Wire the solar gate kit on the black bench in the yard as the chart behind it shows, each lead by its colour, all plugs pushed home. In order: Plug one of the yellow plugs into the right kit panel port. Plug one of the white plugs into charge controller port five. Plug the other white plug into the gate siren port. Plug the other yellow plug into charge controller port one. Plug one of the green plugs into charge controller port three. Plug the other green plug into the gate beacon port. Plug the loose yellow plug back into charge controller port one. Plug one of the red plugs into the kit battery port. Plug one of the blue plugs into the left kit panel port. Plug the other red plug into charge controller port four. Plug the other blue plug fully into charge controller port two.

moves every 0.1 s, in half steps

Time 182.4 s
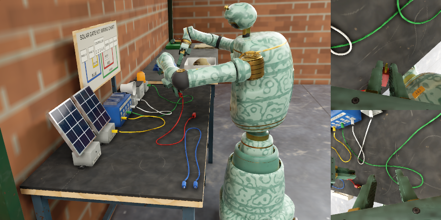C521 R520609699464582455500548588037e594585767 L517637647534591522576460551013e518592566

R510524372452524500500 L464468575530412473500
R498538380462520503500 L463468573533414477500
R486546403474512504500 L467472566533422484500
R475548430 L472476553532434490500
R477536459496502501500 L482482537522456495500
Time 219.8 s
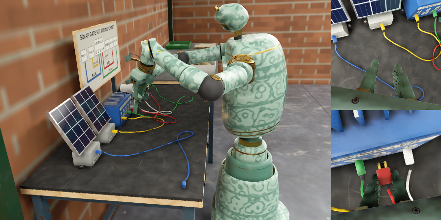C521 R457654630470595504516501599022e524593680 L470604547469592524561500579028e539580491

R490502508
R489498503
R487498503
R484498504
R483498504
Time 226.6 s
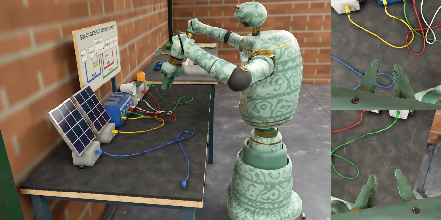C521 R527604746463592487468500595034e612578777 L500605570468592522556500583028e570580515

L517536395500442498500
L518542383500434498500
L518546374500430498500
L518548373499430498500
L519548371499428498500
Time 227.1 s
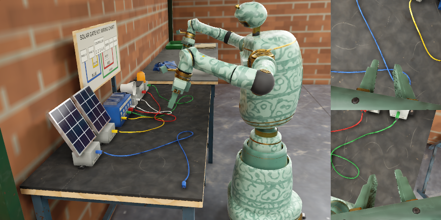C521 R527604746463592487468500595034e612578777 L505616539462593501501500600028e588581507

L518546373500430498500
L516546372500428498500
L516546372500428498500
L516546374500430498500
L518548373500430498500
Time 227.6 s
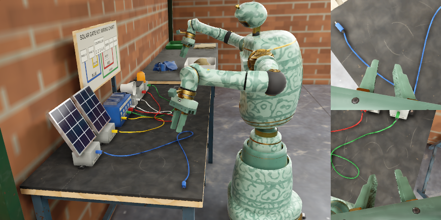C521 R527604746463592488468500595034e612578777 L509629505471593479440500580028e596581505

L517546376500432498500
L515546378500432498500
L513550384500434498500
L512556396500442500500
L509558418500454500500
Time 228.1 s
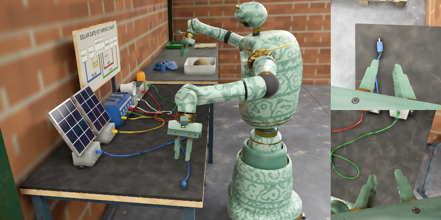C521 R527604746463592488468500595034e612578777 L514642474490594468405500531028e590584507

L506552444500468500500
L503532472500484502500
hold
hold
hold
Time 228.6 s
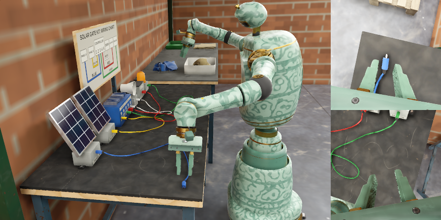C521 R528604746463592488468500595034e612578777 L515649466494594466401500517028e585586508

hold
hold
L500500502
L497500503
hold
hold
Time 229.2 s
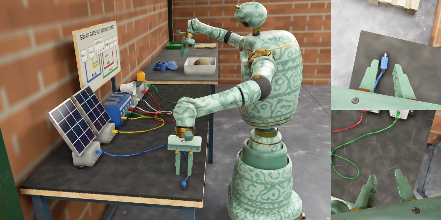C521 R527604746463592488468500595034e612578777 L514649466494594466401500517028e585586508

hold
L502516500500492500500
L502532500500484500500
L500538500500486500500
L500536500500492500500
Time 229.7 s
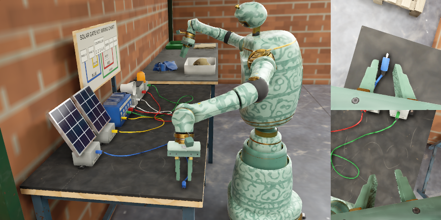C521 R527604746463592488468500595034e612578777 L514656466497594466400500509028e583588509

L502528500
L502522500
L502512499
L500504500
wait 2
L500498500500500500472
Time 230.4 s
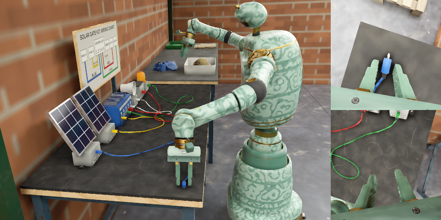C521 R527604746463592488468500595034e612578777 L514660466497594466400500508028e581590510

hold
hold
hold
L501484502
L502454507
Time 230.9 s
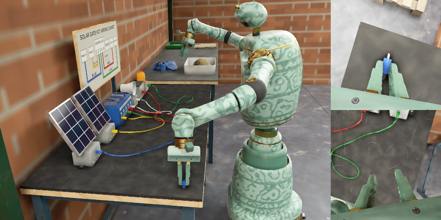C521 R527604746463592488468500595034e612578777 L514659467497594466400500508013e581590510

L497432528500506500500
L490428562500518500500
L482442594500530500500
L475460615500538498500
L470476624500542498500
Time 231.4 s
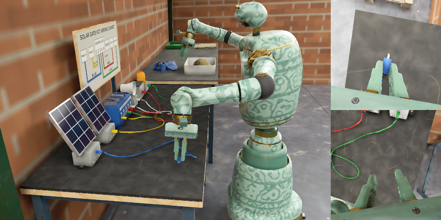C521 R528604746463592488468500595034e612578777 L511644485490594466404500527013e587585507

L469482630502544499500
L471484631502544499500
L471482631500546500500
L470482633500546500500
L470482635502546500500
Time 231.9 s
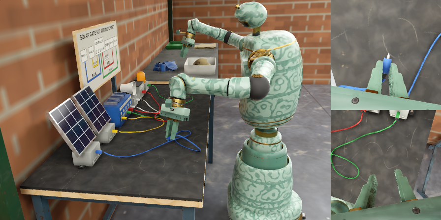C521 R527604746463592488468500595034e612578777 L502639519478594473423500563013e582586509

L468484632502544500500e451510522
L469488630500544500500e443506529
L470492633500546500500
L471496631500546500500
L471496631500546500500
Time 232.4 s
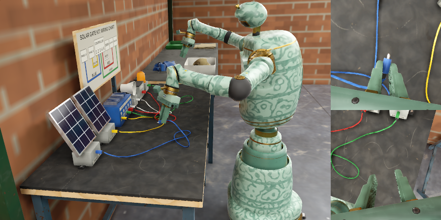C521 R527604746463592488468500595034e612578777 L494637553470594484454500589013e567589518

L469496630500546500500
L468498632502546500500
L469498630502544500500
L470496624500542500500
L472496619500540502500
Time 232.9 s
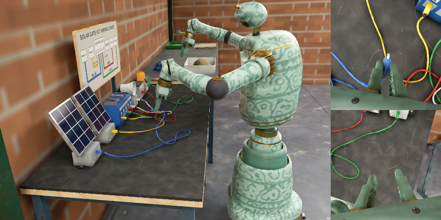C521 R527604746463592488468500595034e612578777 L485636588467594497494501600013e550593535

L476498603501536502500
L482498580502528500500
L489498551502518500500
L494498523
hold
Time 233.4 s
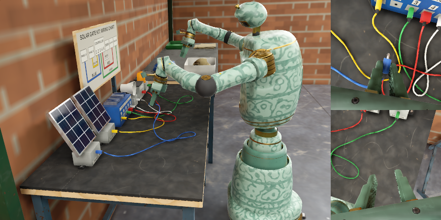C521 R527604746463592488468500595034e612578777 L481636606467594505516500599013e542595547

hold
hold
hold
L502498499
L503498497
hold
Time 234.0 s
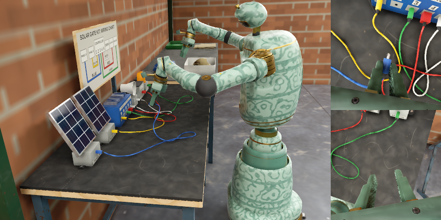C521 R527604746463592488468500595034e612578777 L481636606466594505515500599013e542595546

hold
hold
B501500500
B505499500
B511498500
B516498500
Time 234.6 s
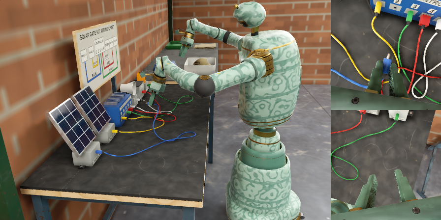C521 R525604747463592488468500595034e610578778 L478636607466594506515500599013e540595547

B518498500
B519498500
B519498500
B516498500
B512498500
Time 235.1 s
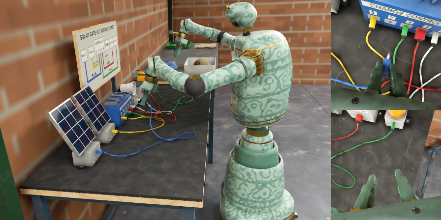C521 R515604750463592488468500595034e601578781 L469636609467594505515500599013e531595550

hold
L504496499
hold
hold
hold
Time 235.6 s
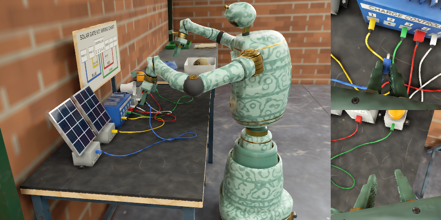C521 R515604750463592488468500595034e599578781 L468636610466594505515500599013e530595550

L481512503
L459528506
L448552509
L450566510
L459562508
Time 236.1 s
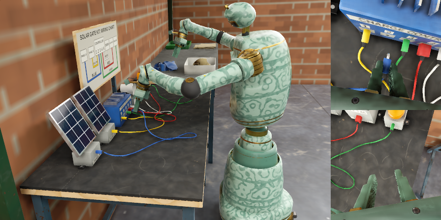C521 R515604750463592488468500595034e599578781 L458648612467594505515500599013e527600557

L468546504
L483524502
L494508500
hold
hold
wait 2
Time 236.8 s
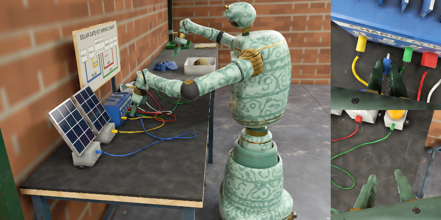C521 R515604750463592488468500595034e599578781 L454652612466594505515500599013e527603561

L495500497
L487500495
L483500494
L483500494
L486500497
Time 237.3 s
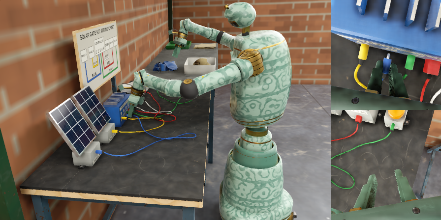C521 R515604750463592488468500595034e599578781 L451653611467594505515500599013e526603563

L488500499
L487500501
L487498503
L483500502500500502500
L481500503
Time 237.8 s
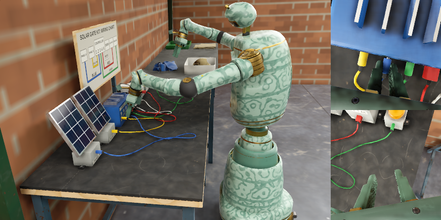C521 R515604750463592488468500595034e599578781 L448653611467594505516500599013e525602567

L477500502
L474500504
hold
hold
hold
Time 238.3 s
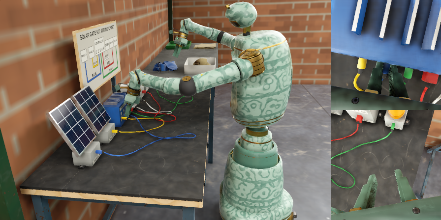C521 R516604750463592488468500595034e599578781 L447653611469595505516500599013e524602570

L496504501500500500500
hold
hold
hold
hold
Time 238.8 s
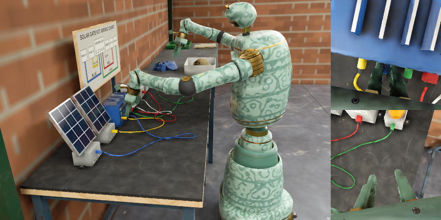C521 R515604750463592488468500595034e599578781 L447653611469595504516501599013e524601570

L496504501
hold
L498502500
L500502500
L502500500
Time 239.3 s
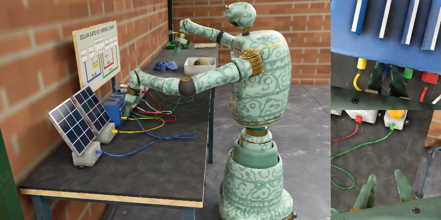C521 R515604750463592488468500595034e599578781 L447653611469595505516501599013e524602569

hold
L504502499501500502500
L506502500503500505500
L508502500501500504500
hold
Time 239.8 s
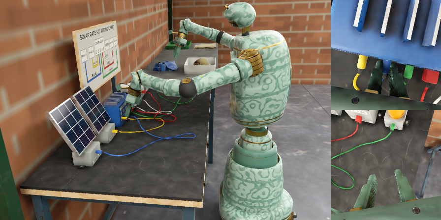C521 R515604750463592488468500595034e599578781 L447653611465594505516500599013e525603566

hold
L508500500500500498515
hold
hold
hold
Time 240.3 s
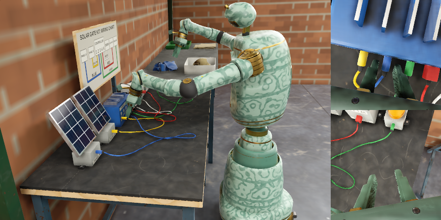C521 R515604750463592488468500595034e599578781 L448653611466594506515500599028e525603566

L500500500
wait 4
L500500498
hold
hold
L500498498
hold
hold
